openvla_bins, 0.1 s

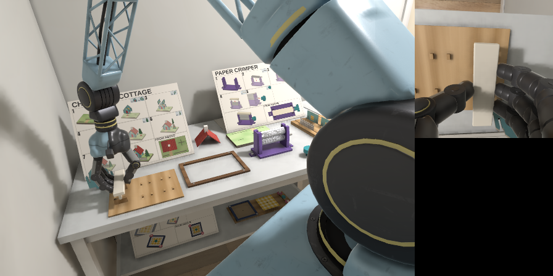R -280 130 804, 4 90 43, -96 16 -24, 25, tips 0 -25 175, 30 24 178, 0 24 178, -30 24 178. Camera 513, -10 -89 -44

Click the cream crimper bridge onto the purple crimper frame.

137 110 123 129 137 132 18 128 128 128 128 128 128 128 128 128 128 128 128
